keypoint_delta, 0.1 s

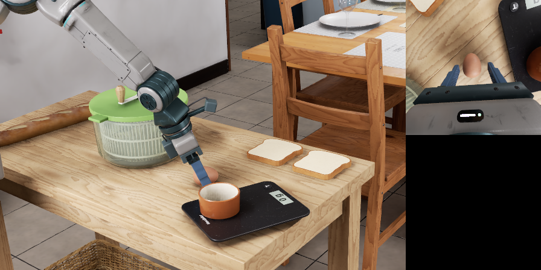R -40 665 1353, 36 93 8, 23 0 -97, 67. Camera 689, -2 39 92, 100 6 0

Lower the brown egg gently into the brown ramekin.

R504500503501501490497501510
